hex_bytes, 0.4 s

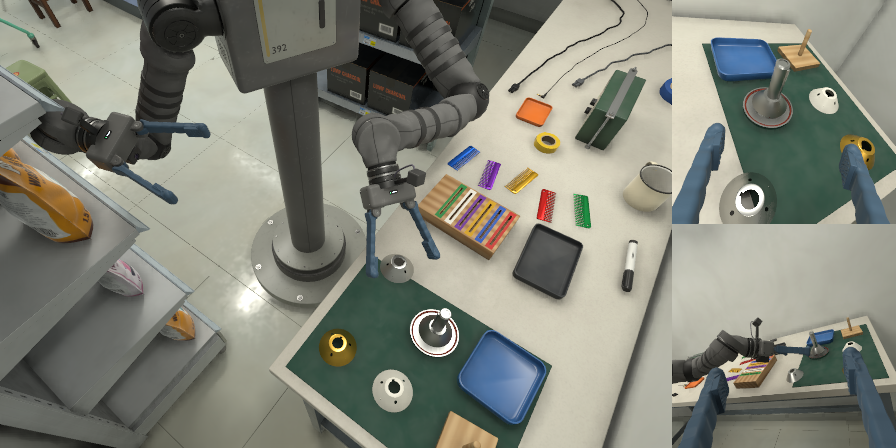R -266 524 482, 96 7 -29, -30 21 -93, 124. L 130 697 375, 22 58 -78, -92 -15 -37, 124. Camera 797, 0 83 56, 100 0 0

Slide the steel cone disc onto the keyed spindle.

80080080080080080000080578B8078B380B8CC000
